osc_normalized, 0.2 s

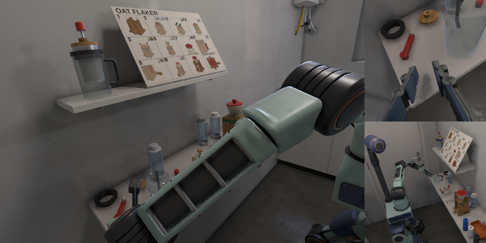R 472 541 60, 72 -27 -64, -34 -94 1, 31. Base. Camera 58 680 480, 71 -62 -33, -68 -73 -11

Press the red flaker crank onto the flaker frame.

[0.000, 0.000, 0.000, 0.000, 0.000, 0.000, 0.55, 0.111, 0.156, 0.000]
